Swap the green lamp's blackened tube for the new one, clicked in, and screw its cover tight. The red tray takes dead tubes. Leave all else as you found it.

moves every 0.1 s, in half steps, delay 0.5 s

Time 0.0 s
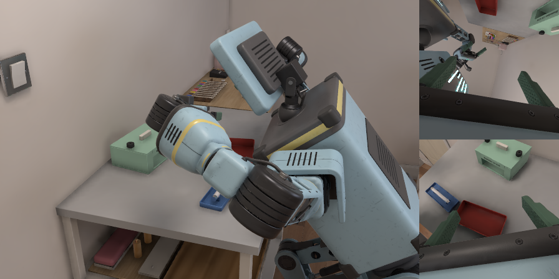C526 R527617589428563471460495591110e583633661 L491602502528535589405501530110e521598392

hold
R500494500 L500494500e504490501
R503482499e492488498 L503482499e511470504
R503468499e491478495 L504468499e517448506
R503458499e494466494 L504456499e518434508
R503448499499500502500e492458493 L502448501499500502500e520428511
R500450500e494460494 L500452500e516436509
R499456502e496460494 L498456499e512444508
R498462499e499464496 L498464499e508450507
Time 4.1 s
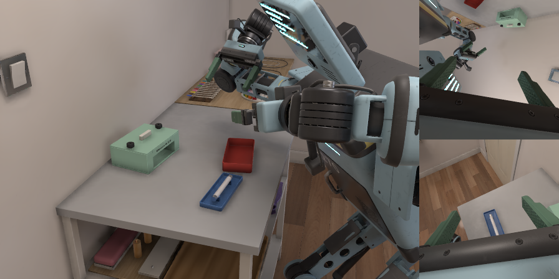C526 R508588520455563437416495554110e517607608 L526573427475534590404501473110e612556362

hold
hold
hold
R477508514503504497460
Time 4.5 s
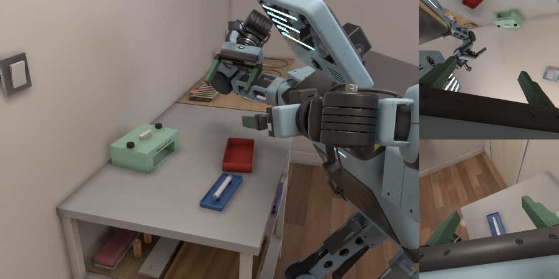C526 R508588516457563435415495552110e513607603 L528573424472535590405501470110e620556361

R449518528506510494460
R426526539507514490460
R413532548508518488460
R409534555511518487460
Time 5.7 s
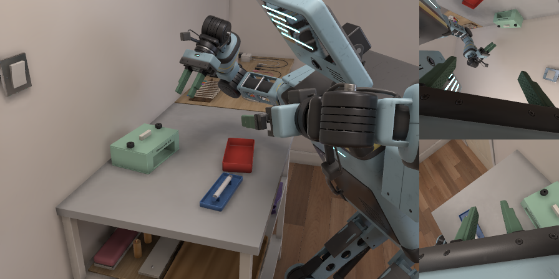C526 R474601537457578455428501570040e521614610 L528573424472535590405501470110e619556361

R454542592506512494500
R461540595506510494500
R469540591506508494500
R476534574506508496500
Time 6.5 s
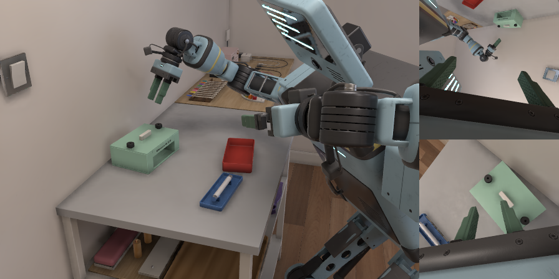C526 R449619575460587472444501583040e530614617 L528573424472535590405501470110e620556361

hold
R500510506502506492500
R501522515507510483500
R503534524511514478500
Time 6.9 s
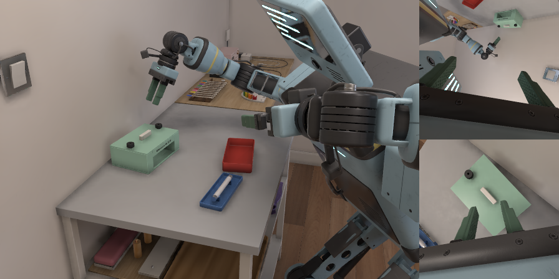C526 R447623582461588474445500584040e532613618 L528573424472535590405501470110e619556361

R505540529512516475500
R507542530514518471500
R505540529514518471500
R505540529514518471500e474498481
R506538527513516473500e476496482
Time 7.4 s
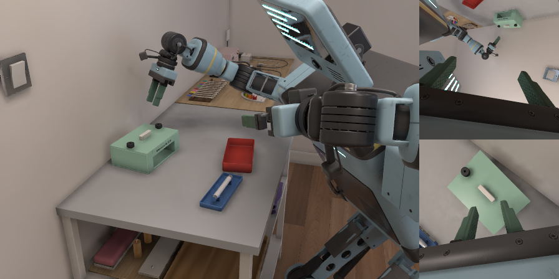C526 R448625584465591478449501586040e530614617 L528573424472535590405501470110e619556361

R505528523511512478500e481494486
R503520516509516484500e487494489
R502510507504544493500e496488499
R502504501501574498500e504484506
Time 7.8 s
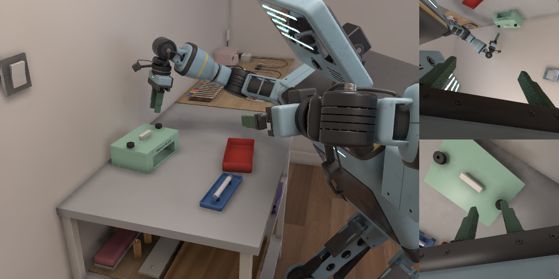C526 R449635591485599492462502593040e523616612 L528573424472535590405501470110e619556361

R501498503500588500500
R499500502502592501500
R498500499502592501500
R501500498500592500500
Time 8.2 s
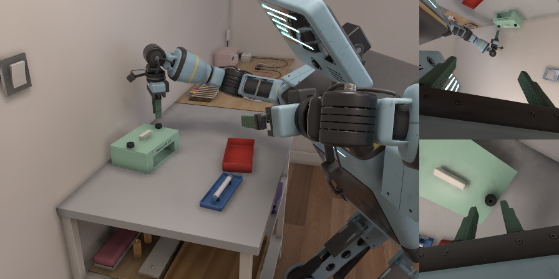C526 R450640595499600499472500596040e520615609 L528573424472535590405501470110e619556361

R500500500500592500500
R500500500500586500500
R500500500500554500500
hold
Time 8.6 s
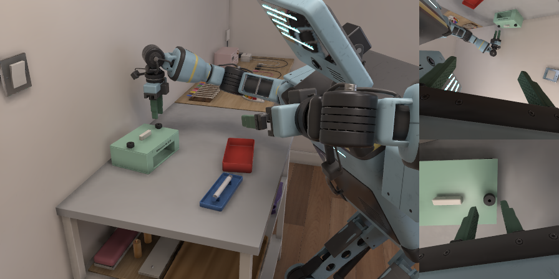C526 R450641595500600500533500594040e520613610 L528573424472535590405501470110e619556361

hold
hold
R500516500502506501500
R501530503502514501500
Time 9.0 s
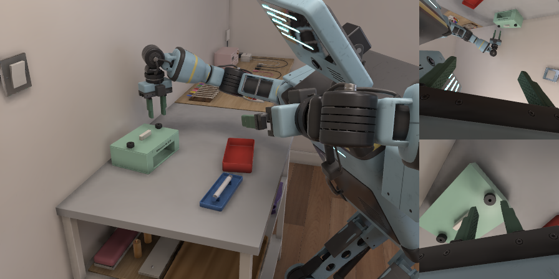C526 R450641595500600500585500552040e520614609 L528573424472535590405501470110e619556361

R501538503500518500500
R501540503499518502500
R500534500499514502500
R500526500500512500500
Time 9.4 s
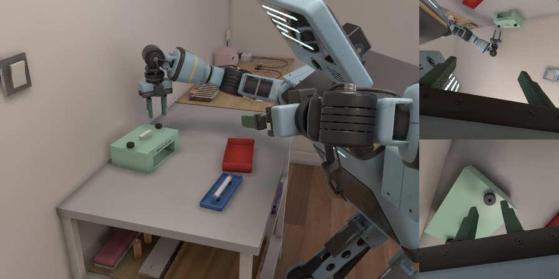C526 R450641595500600500589500545040e520614609 L528573424472535590405501470110e619556361

R500514500
R500504500
hold
hold
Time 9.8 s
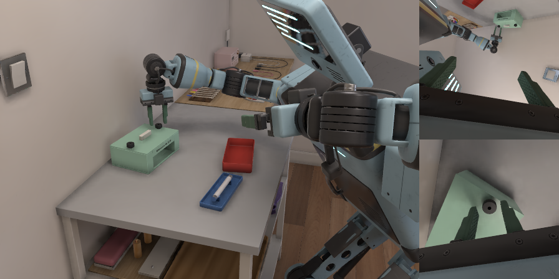C526 R450650596500600500594500533040e522616611 L528573424472535590405501470110e619556361

R500500500500494500460
R499500502500490500500
R499500502500488500500
R499500502500480500500
R499500502498448499500
R499500502498416499500
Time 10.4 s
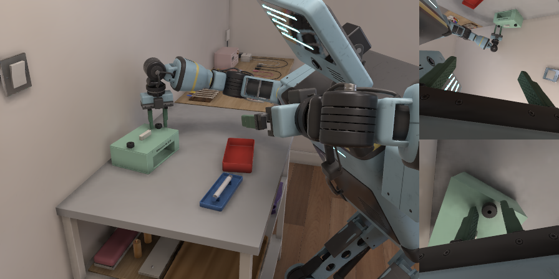C526 R450652596500600500596500529040e523617612 L528573424472535590405501470110e619556361

R499500502500402500500
R499500502500398500500
R499500502500398500500
R499500502500398500500
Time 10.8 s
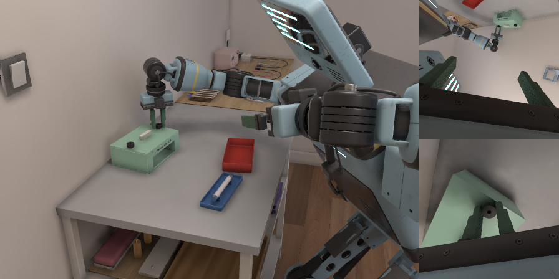C526 R450652596500600500592500539024e523617612 L528573424472535590405501470110e619556361

R499500502500398500500
R499500502500398500500
R499500502498398499500
R499500502499398497500
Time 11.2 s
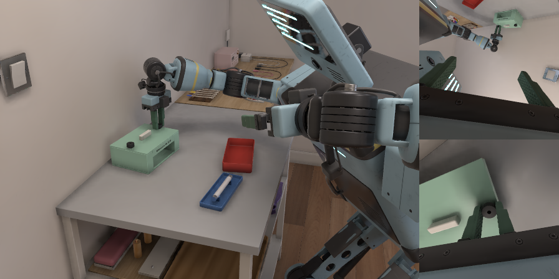C526 R450652596500600500546500589024e523617612 L528573424472535590405501470110e619556361

R499500502501398498500
R499500502500398500500
R499500502500398500500
R499500502500398500500e501492503
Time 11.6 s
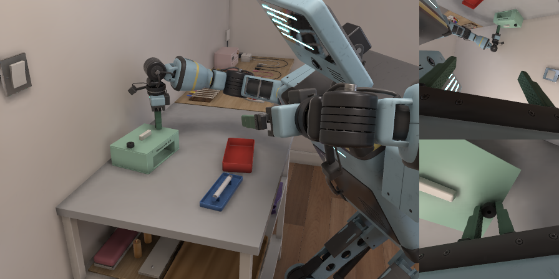C526 R450652596500600500461500592024e523616612 L528573424472535590405501470110e619556361

R499500502498398499500
R499500502499398497500
R499500502501398498500
R499500502500398500500
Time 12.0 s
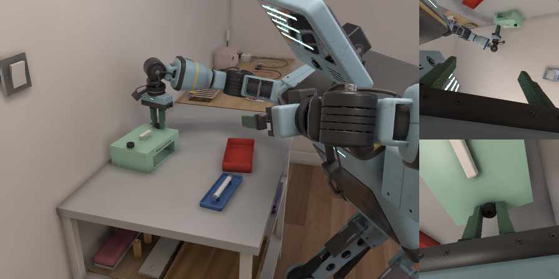C526 R450652596500600500408500539024e523616612 L528573424472535590405501470110e619556361

R499500502500398500500
R499500502501398498500
R499502502501398498500
R499502502500406500500
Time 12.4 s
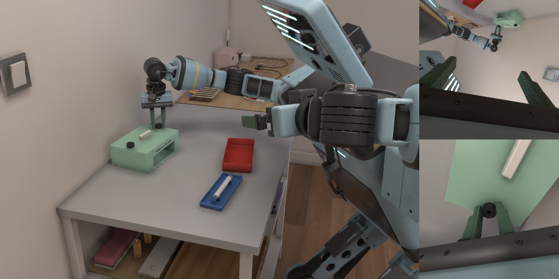C526 R450652596500600500407500464024e523615612 L528573424472535590405501470110e619556361

R499502502500442500500
R499502502500480500500
hold
hold
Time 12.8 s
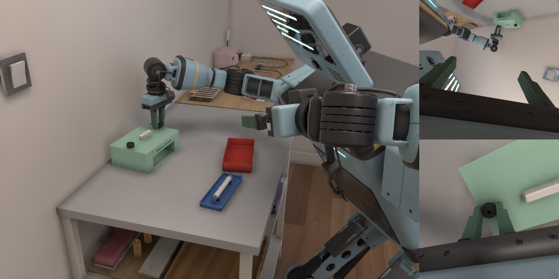C526 R450652596500600500450500413024e523615612 L528573424472535590405501470110e619556361

R499502502500512500510
R500502500500528500508
R500502500500562500500
R498500499500594500500
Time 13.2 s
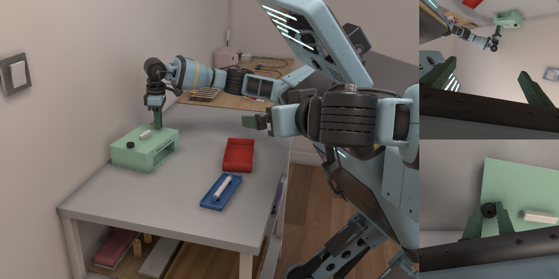C526 R450652596500600500493500400024e523615612 L528573424472535590405501470110e619556361

R500500500500608500500e498498499
R501500498500608500500
R500500500502610501500
R500500500502610501500
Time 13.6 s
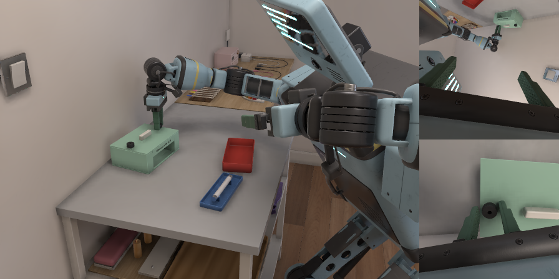C526 R450652596500600500478500402032e523615612 L528573424472535590405501470110e619556361

R500500500500610500500
R500500500500610500500
R500500500500610500500
R500500500499610502500
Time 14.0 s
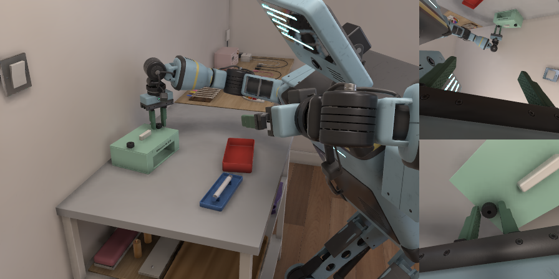C526 R450652596500600500415500448032e523615612 L528573424472535590405501470110e619556361

R500500500502610501500e504498501
R500500500502610501500
R500500500500610500500
R500500500500610500500
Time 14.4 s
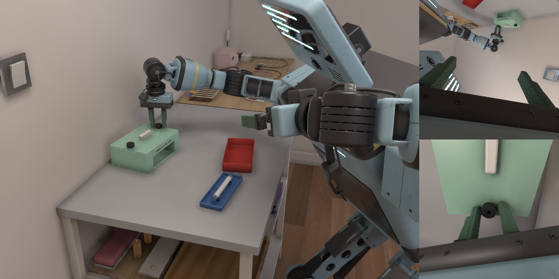C526 R450652596500600500404500529032e523616612 L528573424472535590405501470110e619556361

R500500500500608500500
R500500500502608501500
R500500500502610501500
R500500500500610500500
